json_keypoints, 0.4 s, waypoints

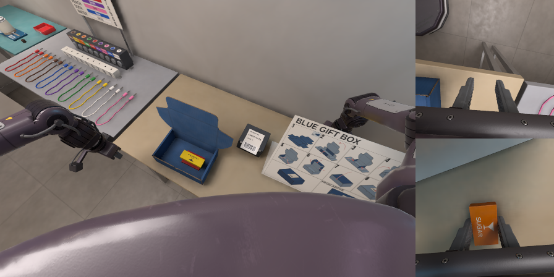R 421 -624 14, 0 0 -100, 73 68 -1, 39. L 428 330 132, 15 4 -99, 49 86 11, 35. Base. Camera 121 -10 716, 49 -6 -87, -13 -99 0
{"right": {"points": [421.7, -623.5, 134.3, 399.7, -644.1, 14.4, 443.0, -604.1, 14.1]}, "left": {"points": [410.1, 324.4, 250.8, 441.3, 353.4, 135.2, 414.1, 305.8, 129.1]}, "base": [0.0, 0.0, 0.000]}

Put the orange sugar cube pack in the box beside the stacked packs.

{"right": {"points": [421.0, -622.0, 135.5, 402.8, -639.4, 15.6, 438.8, -606.1, 15.4]}, "left": {"points": [410.0, 324.5, 250.8, 441.2, 353.4, 135.2, 414.0, 305.8, 129.1]}, "base": [0.1, 0.1, 0.000]}
